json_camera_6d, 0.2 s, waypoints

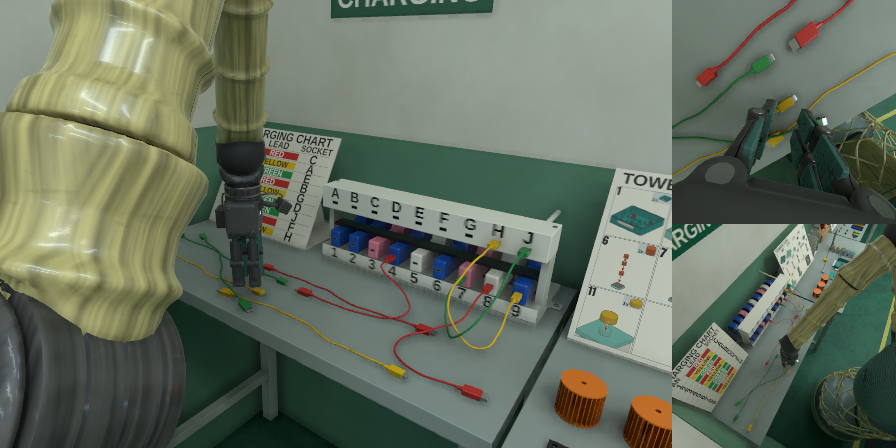R -165 91 866, -1 94 34, 3 34 -94, 30. Base. Camera 435, 2 -94 -34
{"arm": {"position": [-0.165, 0.091, 0.866], "rotation": [1.000, -0.005, 0.030, 0.030, 0.340, -0.940], "gripper": 0.030}, "base": [0.000, 0.000, 0.000]}

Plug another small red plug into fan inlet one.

{"arm": {"position": [-0.161, 0.086, 0.876], "rotation": [0.950, -0.115, 0.291, 0.312, 0.331, -0.890], "gripper": 0.030}, "base": [0.000, 0.000, 0.001]}
